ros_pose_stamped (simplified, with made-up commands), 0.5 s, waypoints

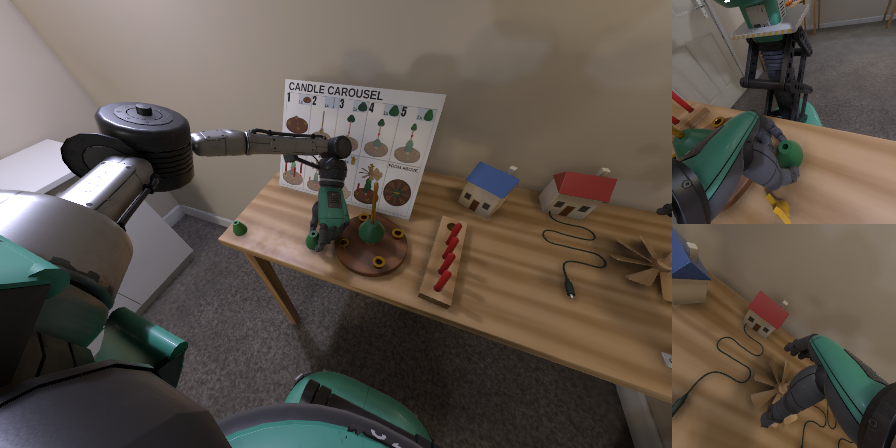R 583 -419 132, 0 -1 -100, 100 0 0, 96, tips 15 -12 123, 21 106 124, 4 107 125, -13 107 122, -28 104 102. L 417 232 21, -26 31 -91, 77 64 0, 27, tips 15 -17 124, 15 -74 125, 6 -44 70, -10 -40 62, -21 -40 56. Base. Head 23 42. Camera 139 32 473, 58 29 -76, 38 -92 -6
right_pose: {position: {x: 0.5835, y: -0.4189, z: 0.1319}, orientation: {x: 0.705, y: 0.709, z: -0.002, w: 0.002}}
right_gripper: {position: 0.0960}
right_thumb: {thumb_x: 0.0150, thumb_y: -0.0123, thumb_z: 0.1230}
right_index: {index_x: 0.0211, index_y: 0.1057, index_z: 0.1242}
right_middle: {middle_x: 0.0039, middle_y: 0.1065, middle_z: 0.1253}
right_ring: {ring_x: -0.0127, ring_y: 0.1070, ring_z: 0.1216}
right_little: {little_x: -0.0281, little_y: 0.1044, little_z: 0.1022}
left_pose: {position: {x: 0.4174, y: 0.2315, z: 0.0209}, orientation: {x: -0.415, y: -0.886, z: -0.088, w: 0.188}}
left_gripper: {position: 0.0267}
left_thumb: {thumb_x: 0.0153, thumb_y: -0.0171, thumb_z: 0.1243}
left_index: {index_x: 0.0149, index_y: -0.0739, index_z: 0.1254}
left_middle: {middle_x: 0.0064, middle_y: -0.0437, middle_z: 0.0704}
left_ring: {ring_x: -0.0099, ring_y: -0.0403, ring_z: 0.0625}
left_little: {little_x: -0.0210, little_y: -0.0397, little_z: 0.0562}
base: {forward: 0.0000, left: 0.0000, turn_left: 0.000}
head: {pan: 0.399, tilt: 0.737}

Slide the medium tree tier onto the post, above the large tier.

right_pose: {position: {x: 0.5832, y: -0.4190, z: 0.1321}, orientation: {x: 0.705, y: 0.709, z: -0.002, w: 0.002}}
right_thumb: {thumb_x: 0.0149, thumb_y: -0.0120, thumb_z: 0.1231}
right_index: {index_x: 0.0211, index_y: 0.1056, index_z: 0.1243}
right_middle: {middle_x: 0.0037, middle_y: 0.1062, middle_z: 0.1250}
right_ring: {ring_x: -0.0128, ring_y: 0.1072, ring_z: 0.1215}
left_pose: {position: {x: 0.4170, y: 0.2311, z: 0.0436}, orientation: {x: -0.415, y: -0.886, z: -0.088, w: 0.189}}
left_gripper: {position: 0.0117}
left_thumb: {thumb_x: 0.0160, thumb_y: -0.0303, thumb_z: 0.1221}
left_index: {index_x: 0.0164, index_y: -0.0599, index_z: 0.1225}
left_middle: {middle_x: 0.0064, middle_y: -0.0438, middle_z: 0.0650}
left_ring: {ring_x: -0.0098, ring_y: -0.0408, ring_z: 0.0582}
left_little: {little_x: -0.0213, little_y: -0.0410, little_z: 0.0525}
base: {forward: 0.0001, left: 0.0001, turn_left: 0.000}
